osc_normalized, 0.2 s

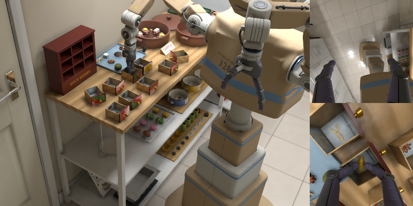R 175 -583 33, -1 0 -100, 42 91 0, 13, tips 0 -15 145, 0 15 146. L 364 186 418, 0 0 -100, 0 -100 0, 126, tips 0 75 146, 0 -74 147. Base. Camera 1266 682 1158, -56 -55 -62, -72 69 4

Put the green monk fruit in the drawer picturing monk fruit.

[0.000, 0.000, 0.000, 0.000, 0.000, 0.000, 0.72, 0.000, -0.012, 0.007, 0.000, 0.009, 0.006, 0.000, 0.000, 0.000, 0.000, 0.000, 0.000, -1.00, 0.000, 0.000, 0.000, 0.000, 0.000, 0.000, 0.000, 0.000, 0.000]
